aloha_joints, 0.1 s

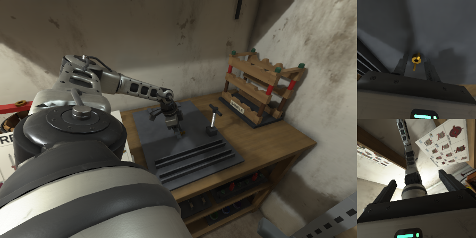R joints -11 11 -28 141 -90 72 66, 169 60 273, -25 96 11, -50 -3 -86, 110. L joints 66 88 -97 85 -74 46 134, 376 516 30, 25 -17 -95, 57 82 0, 42. Torso joints 477. Base. Head 57 38. Camera 87 73 523, 43 66 -61, 84 -54 0
[1.150, 1.532, -1.686, 1.492, -1.293, 0.807, 2.341, 0.39, -0.187, 0.194, -0.481, 2.455, -1.568, 1.250, 1.144, 1.00, 0.477, 0.000, 0.000, 0.000, 0.999, 0.661]

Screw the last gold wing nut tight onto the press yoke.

[1.147, 1.529, -1.687, 1.489, -1.292, 0.802, 2.339, 0.39, -0.187, 0.194, -0.481, 2.455, -1.568, 1.250, 1.144, 1.00, 0.477, 0.000, 0.000, 0.000, 0.998, 0.661]
